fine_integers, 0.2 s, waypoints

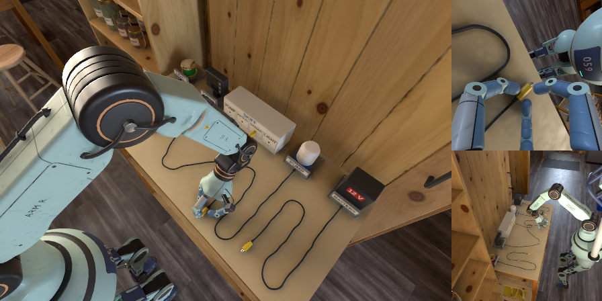R 347 -120 853, -60 -5 -80, -46 84 30, 25, tips 0 -21 133, 18 10 133, -18 10 133. Base. Camera 242 -315 1553, 38 37 -85, 72 -70 1
34747,-11992,85336,7241,-23965,-1817,2525,0,-2055,13281,1781,1033,13256,-1798,1033,13267,0,0,0

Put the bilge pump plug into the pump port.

34654,-12016,84733,7247,-24007,-1823,1580,0,-1561,13278,1431,770,13254,-1398,733,13267,4,1,0
